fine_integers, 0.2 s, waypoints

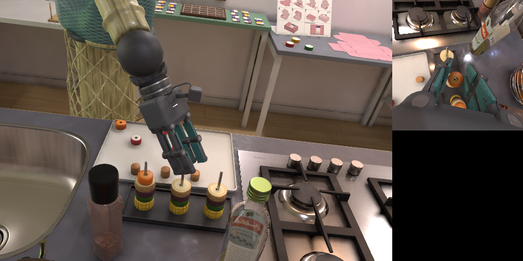R 1027 -144 158, 49 28 -82, 51 -86 1, 33. Base. Camera 1476 -419 592, -70 44 -56, 46 88 11
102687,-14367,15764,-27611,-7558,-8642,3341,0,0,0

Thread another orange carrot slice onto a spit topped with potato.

102549,-14361,13292,-27637,-7404,-8617,3139,-14,0,2
